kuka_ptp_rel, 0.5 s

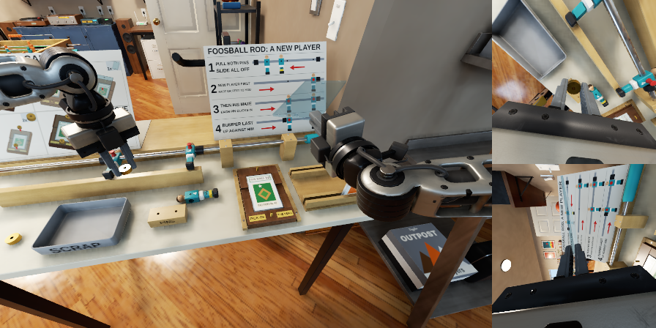R joints 97 44 -115 130 -13 -70 6, 513 -87 247, 96 29 -5, 2 -24 -97, 5. L joints 106 68 -105 107 -85 88 92, 416 333 147, 0 0 -100, 81 -58 0, 24. Torso joints 419. Base. Head 7 42. Camera 123 11 458, 73 10 -67, 13 -99 0

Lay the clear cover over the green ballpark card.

R: PTP_REL {A1 -5.85, A2 10.51, A3 -4.27, A4 -1.13, A5 -25.43, A6 25.53, A7 15.60}
R: GRIP(0.3)
L: PTP_REL {A1 0.14, A2 -0.29, A3 0.20, A4 -0.09, A5 0.26, A6 0.24, A7 -0.29}
L: GRIP(13.0)
SET_torso({t1 -2.5})
